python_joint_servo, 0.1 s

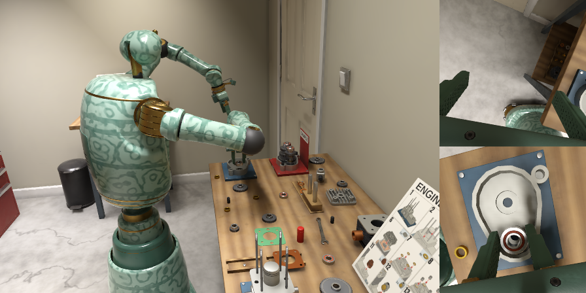R joints 81 31 -88 107 96 -86 -148, 461 -53 67, 10 25 -96, 94 -34 1, 34. L joints -39 145 36 103 -85 55 24, 549 234 199, 26 -6 -96, -20 -98 0, 110. Torso joints 295. Base. Camera -164 -1302 691, 37 85 -37, 91 -42 -6
right.servo_j([1.415, 0.541, -1.535, 1.873, 1.672, -1.500, -2.589])
right.gripper.move(0.034)
left.servo_j([-0.689, 2.535, 0.622, 1.803, -1.482, 0.954, 0.426])
left.gripper.move(0.110)
torso.move(0.295)
base.move(0.000, 0.000, 0.000)

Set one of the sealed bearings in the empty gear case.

right.servo_j([1.409, 0.545, -1.534, 1.874, 1.666, -1.493, -2.594])
right.gripper.move(0.000)
